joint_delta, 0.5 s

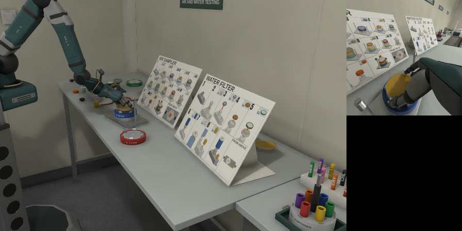R joints 56 32 134 -38 54, 379 -406 927, 63 -7 -77, -11 -99 0, 56, tips 15 0 125, 15 96 126, 6 45 63. Torso joints 662. Base. Camera -697 -1356 1412, 79 49 -36, 53 -85 0

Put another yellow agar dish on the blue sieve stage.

R500513497489500500t500499500i500501500m500500500
